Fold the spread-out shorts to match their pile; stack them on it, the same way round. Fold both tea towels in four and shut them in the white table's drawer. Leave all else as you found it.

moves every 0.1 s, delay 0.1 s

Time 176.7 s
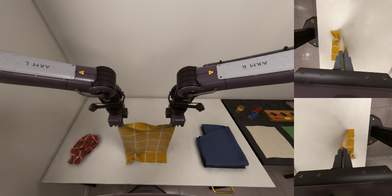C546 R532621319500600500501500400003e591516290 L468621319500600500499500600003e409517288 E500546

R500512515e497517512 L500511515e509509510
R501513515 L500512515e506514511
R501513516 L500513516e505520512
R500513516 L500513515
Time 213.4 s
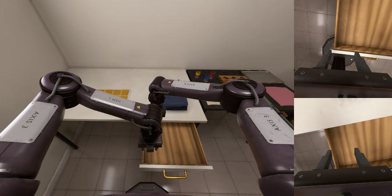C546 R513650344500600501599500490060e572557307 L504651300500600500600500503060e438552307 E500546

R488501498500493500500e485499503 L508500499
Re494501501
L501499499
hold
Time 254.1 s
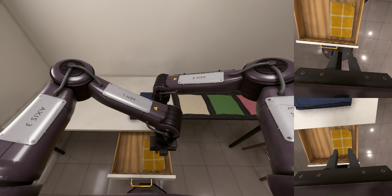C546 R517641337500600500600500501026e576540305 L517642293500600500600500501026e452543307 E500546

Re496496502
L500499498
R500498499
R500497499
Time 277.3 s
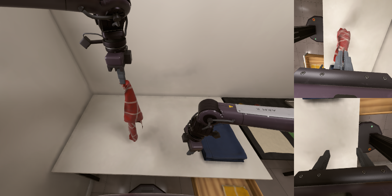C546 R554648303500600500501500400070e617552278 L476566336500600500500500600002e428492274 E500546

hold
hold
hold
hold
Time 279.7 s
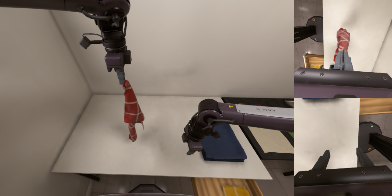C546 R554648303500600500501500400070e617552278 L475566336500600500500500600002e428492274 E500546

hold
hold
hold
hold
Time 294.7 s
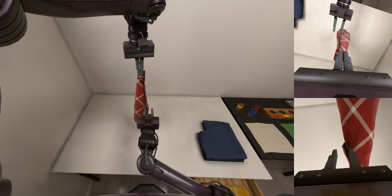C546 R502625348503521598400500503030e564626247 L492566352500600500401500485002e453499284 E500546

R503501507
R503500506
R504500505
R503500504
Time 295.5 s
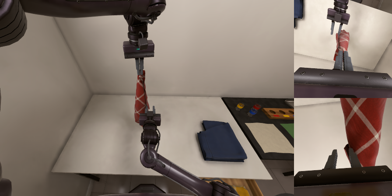C546 R505626353503521598400500503030e566626249 L492566352500600500401500485002e453499284 E500546

hold
hold
hold
hold
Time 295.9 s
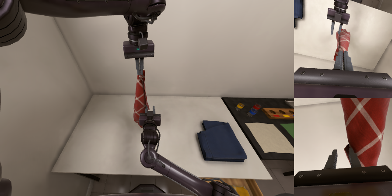C546 R505626353503521598400500503030e566626249 L492566352500600500401500485002e453499284 E500546

hold
hold
hold
hold
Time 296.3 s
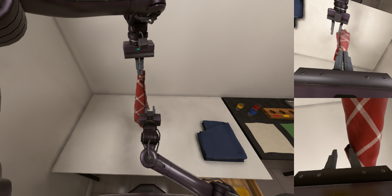C546 R505626353503521598400500503030e566626249 L492566352500600500401500485002e453499284 E500546

hold
hold
hold
hold
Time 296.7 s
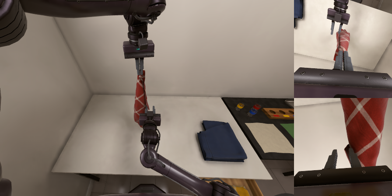C546 R505626353503521598400500503030e566626249 L492566352500600500401500485002e453499284 E500546

hold
hold
hold
hold
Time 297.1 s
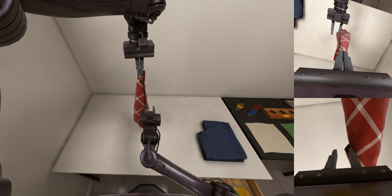C546 R505626353503521598400500503030e566626249 L492566352500600500401500485002e453499284 E500546

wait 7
R500499500500500500495
hold
hold
R499499499501500500495
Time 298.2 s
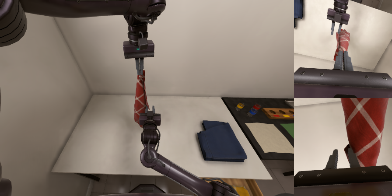C546 R505626353503521598400500503025e566626249 L492566352500600500401500485002e453499284 E500546

hold
R500499499500500500495
R500499499
R500499499500500500495
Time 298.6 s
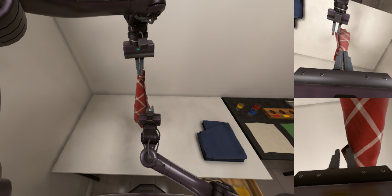C546 R505626353503521598400500503016e566626249 L492566352500600500401500485002e453499284 E500546

hold
R500500498500500500497
hold
R499499498500500500497
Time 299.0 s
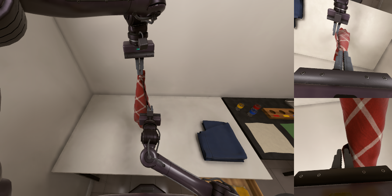C546 R505626353503521598400500503007e566626249 L492566352500600500401500485002e453499284 E500546

hold
R500499499
hold
hold
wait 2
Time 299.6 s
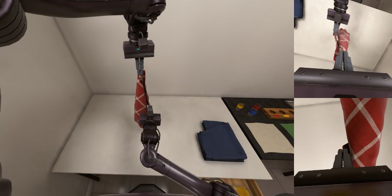C546 R505626353503521598400500503002e566626249 L492566352500600500401500485002e453499284 E500546

hold
hold
hold
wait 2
R502498498499497500500 L499500498500503500500
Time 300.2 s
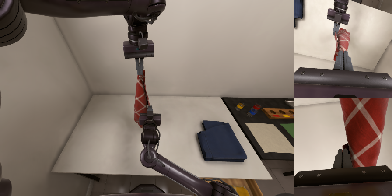C546 R505626353503521598400500503002e566626249 L492566352500600500401500485002e453499284 E500546

R506497498498494499500 L497500497500506500500e502498497
R510496497496491499500 L496499497500509500500
R512494496495489499500 L496499496500512500500
R513493496495487499500 L495500496500513500500
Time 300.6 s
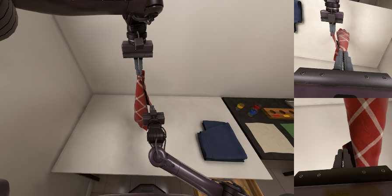C546 R508624353493525596400501492002e574624248 L491566351500600500400500496002e453497283 E500546

R512493496494487499500 L494501496500513500500
R511493495494487498500 L493500496501513500500
R510492495495487498500e540478498 L493500495501513500500
R509493494495487498500 L493500495500513500500
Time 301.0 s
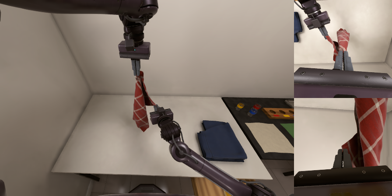C546 R512622352477533592403502475002e592618246 L489566351500600500401500513002e449495281 E500546

R508493494494487498500 L493500495500513500500
R508493494494487499500 L493501495500513500500
R507493494494487499500 L493501495500513500500
R505493493494486498500 L493501495500513500500
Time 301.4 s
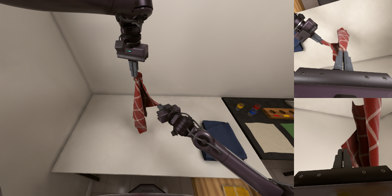C546 R518618350460542582410501455002e605609245 L486567349500600500406500535002e446494280 E500546

R505493493494487497500 L493501495500512500500
R505493493493488495500 L492501494500512500500e494501501
R506493493493489493500 L492501494500512500500e493500501
R507492493493489493500 L492502493500511500500
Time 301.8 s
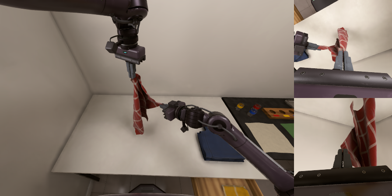C546 R521615348449551569420502440002e611602250 L483567347500600500415500552002e443493279 E500546

R506492493493489493500 L492503493500512500500
R506492493494489493500 L493503492500512500500e491503502
R507492493494489492500 L493504492500511500500
R506491492493489492500 L492505492500511500500
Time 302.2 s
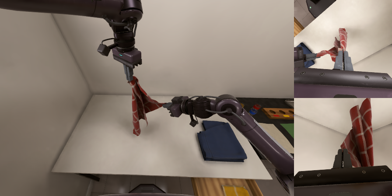C546 R524612345445563555431503427002e614595258 L481569345499600500425499567002e439493278 E500546

R505490492493489493500e500481525 L492504492500512500500
R504490492494489493500e502477524 L492504492500512500500e492502501
R504490492494490493500e501476523 L493504491500511500500e490505504
R503490492494490493500e498476523 L493505491500511500500e492503502
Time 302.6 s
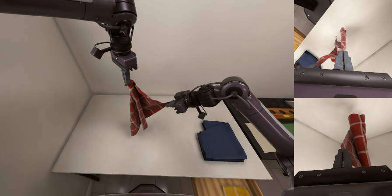C546 R527608342445574539444503417002e614587268 L478571342499600500438499579002e434492277 E500546

R502489492494489492500e496476524 L493505492499512500500
R501488492494490492500e495473524 L493504492500511500500
R500488492495491491500e497464522 L494504492500510500500e492503501
R500488492497491490500e499456519 L493504492500509499500e490505504
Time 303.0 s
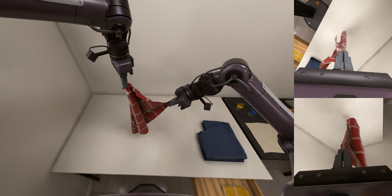C546 R528603339449583524458501409002e614576277 L476574339499600500453500588002e430493275 E500546

R501487493498491489500e497453517 L493505492500509499500e491504503
R501486493497492489500e494452515 L493505492500509500500e494502501
R500486493497492489500e491453514 L494504492500509500500
R501486493498492489500e488455511 L495504492500509500500
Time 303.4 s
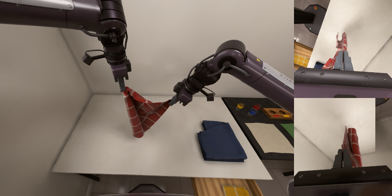C546 R529599337461591515470502405002e613556283 L473576336500600500465500594002e426494275 E500546

R501485492498492488500e485453509 L495505492500509500500
R501485492498492488500e482454507 L494505492500509500500
R501484492497492489500e480456505 L494505492500509500500e492504502
R501484492497491489500e477458503 L494505492500509500500e491506504
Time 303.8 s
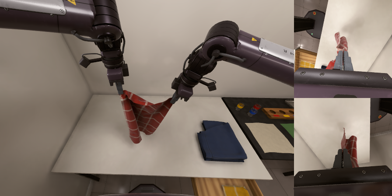C546 R530592334476597508482503402002e607536287 L471578333500600500479500598002e423494274 E500546

R500484492498491489500e474459501 L494505492500509500500e492506503
R500484492498492489500e472461499 L495505492500509500500
R500483492498492489500e471463498 L496506491500509500500
R500486493498494491500e474471498 L497504493500507500500
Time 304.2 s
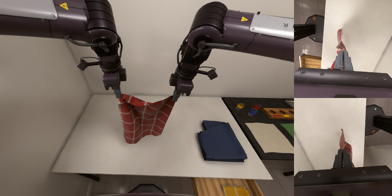C546 R531585331492600502495502400002e598517286 L470581330499600500492500600002e419496274 E500546

R500490495498496493500e480480498 L498503495500505500500
R501495497e488490499 L499501497
R501498498500499499500
hold
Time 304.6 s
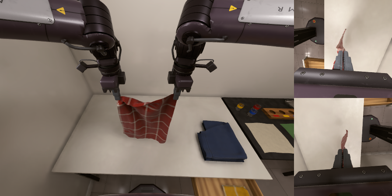C546 R531582330500600500500500400002e590508285 L469582329500600500498500600002e418496274 E500546

hold
hold
hold
hold
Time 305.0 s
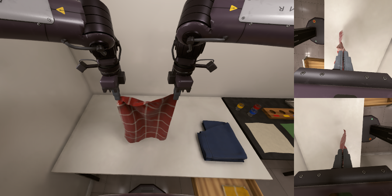C546 R531582329500600500501500400002e590508284 L469582329499600500498500600002e417496273 E500546

hold
hold
hold
hold
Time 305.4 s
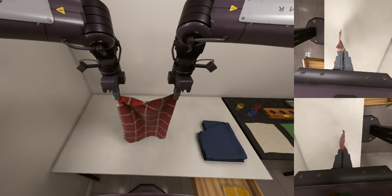C546 R531582329500600500501500400002e590508285 L469582329499600500498500600002e417496273 E500546

L501500499
hold
hold
hold
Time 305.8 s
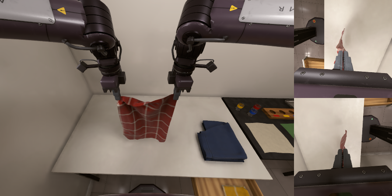C546 R531582329500600500501500400002e590508285 L469582329499600500498500600002e417496274 E500546

L500499498
hold
hold
hold
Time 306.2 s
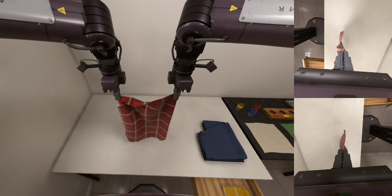C546 R531582329500600500501500400002e590508285 L469582329499600500498500600002e417496273 E500546

hold
hold
hold
hold
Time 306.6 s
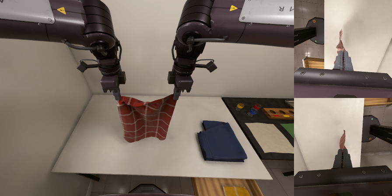C546 R531582329500600500501500400002e590508285 L469582329499600500498500600002e417496273 E500546

hold
hold
hold
hold
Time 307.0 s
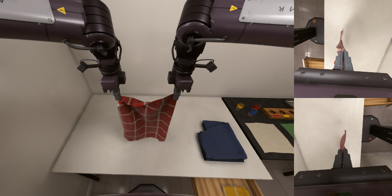C546 R531582329500600500501500400002e590508285 L469582329499600500498500600002e417496273 E500546

hold
hold
hold
hold
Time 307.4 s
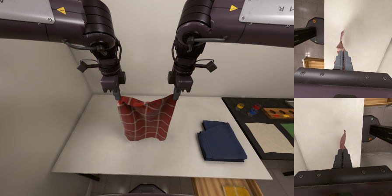C546 R531582329500600500501500400002e590508285 L469582329499600500498500600002e417496273 E500546

hold
hold
hold
hold
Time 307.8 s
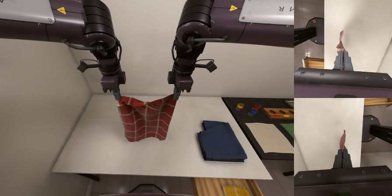C546 R531582329500600500501500400002e590508285 L469582329499600500498500600002e417496273 E500546

hold
hold
hold
hold
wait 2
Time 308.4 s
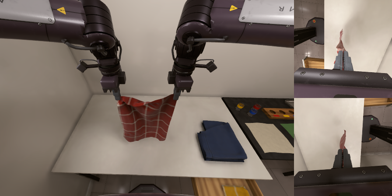C546 R531582329500600500501500400002e590508285 L469582329499600500498500600002e417496273 E500546

hold
hold
hold
hold
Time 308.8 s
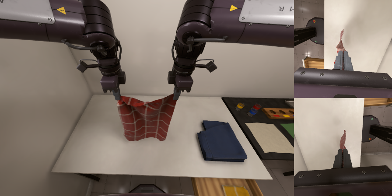C546 R531582329500600500501500400002e590508285 L469582329499600500498500600002e417496273 E500546

hold
hold
L500500498
R502501495 L500502495
R504503491e504498496 L501504491
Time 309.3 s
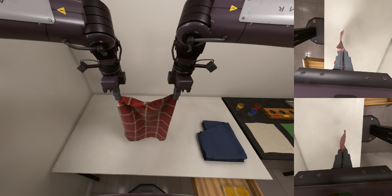C546 R531582329500600500501500400002e590508285 L469582329499600500498500600002e417496273 E500546

R506506487e506495491 L501507487
R507508483e508494489 L501509483
R508508481e509495488 L501511481
R508508481e508494488 L502511482
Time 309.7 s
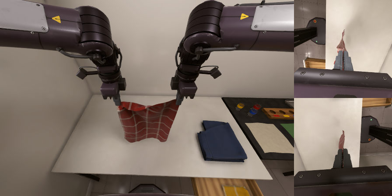C546 R534585324500600500501500400002e593506281 L469586323499600500498500600002e415497273 E500546

R507508482e507495488 L502511482
R506508483e508499491 L501510482
R506509482e510504494 L501510482
R506509482e511505496 L502510482
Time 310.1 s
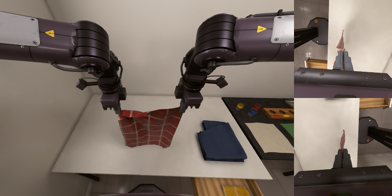C546 R537589317500600500501500400002e598504275 L470590317499600500498500600002e411499273 E500546

R506508482 L502510482
R505508482 L502510482
R505509481 L502511482
R505509481 L502511482
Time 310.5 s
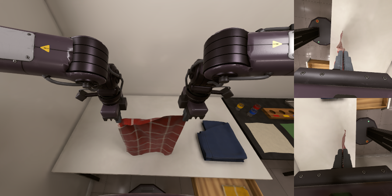C546 R540593309500600500501500400002e603507273 L471596308499600500498500600002e409500273 E500546

R504509482 L503510481
R504509482 L503510481
R504510481 L503510482
R503509482 L503510482
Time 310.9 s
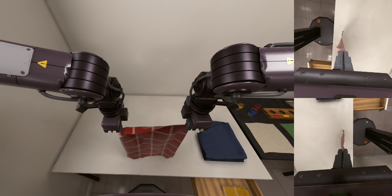C546 R542598302500600500501500400002e607510271 L473601301499600500498500600002e408502274 E500546

R502507485e504502496 L502508485e502500502
R501505489 L501505489
R500502494 L500502494
hold
